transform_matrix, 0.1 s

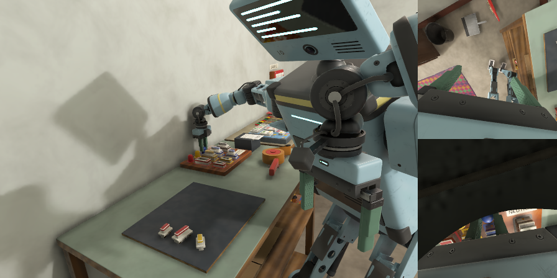R 216 -778 51, 0 1 -100, -84 -54 0, 25. L 345 259 267, 0 0 -100, 0 -100 0, 110. Base. Camera 645 541 539, -32 -90 -30, -93 36 -9
right matrix: 0.539 -0.842 0.000 0.216 -0.842 -0.539 0.005 -0.778 -0.005 -0.002 -1.000 0.051; gripper: 0.025
left matrix: 1.000 0.002 0.002 0.345 0.002 -1.000 0.000 0.259 0.002 0.000 -1.000 0.267; gripper: 0.110
base: 0.000 0.000 0.000

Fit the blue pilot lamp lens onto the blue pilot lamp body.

right matrix: 0.542 -0.841 0.000 0.216 -0.841 -0.542 0.006 -0.778 -0.005 -0.003 -1.000 0.055; gripper: 0.000
left matrix: 1.000 0.002 0.003 0.345 0.002 -1.000 -0.001 0.259 0.003 0.001 -1.000 0.267
